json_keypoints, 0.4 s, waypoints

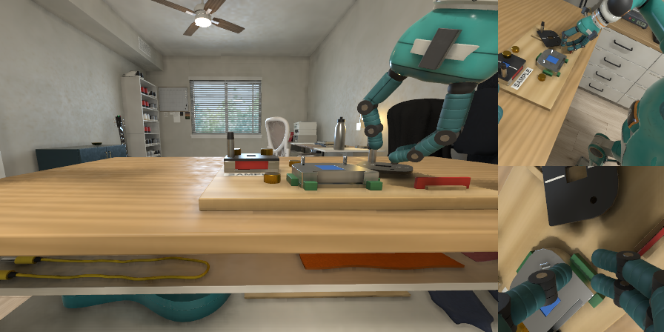R 484 -119 73, 46 15 -88, -50 -77 -39, 15, tips 0 -16 144, 12 17 146, -12 16 146. L 298 268 323, 29 -84 -46, -86 -44 27, 126, tips 0 75 145, 12 -74 147, -12 -74 147. Base. Camera 180 18 89, 97 19 -17, 19 -98 0
{"right": {"points": [428.4, -137.4, 177.6, 492.3, -105.9, 79.5, 474.9, -133.0, 65.7], "thumb": [0.0, -15.9, 144.4], "index": [11.5, 16.7, 145.8], "middle": [-11.5, 15.6, 145.9]}, "left": {"points": [263.5, 368.6, 378.6, 235.7, 235.7, 342.5, 360.8, 300.4, 303.6], "thumb": [0.0, 75.1, 145.4], "index": [11.5, -74.1, 146.5], "middle": [-11.5, -74.1, 146.5]}, "base": [0.0, 0.0, 0.000]}

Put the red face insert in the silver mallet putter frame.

{"right": {"points": [446.6, -174.1, 181.8, 495.3, -162.4, 71.6, 468.1, -174.0, 62.7], "thumb": [0.0, -12.7, 144.6], "index": [11.5, 13.7, 145.3], "middle": [-11.5, 12.5, 145.4]}, "left": {"points": [263.8, 368.5, 378.3, 236.0, 235.7, 342.1, 361.0, 300.5, 303.1]}}
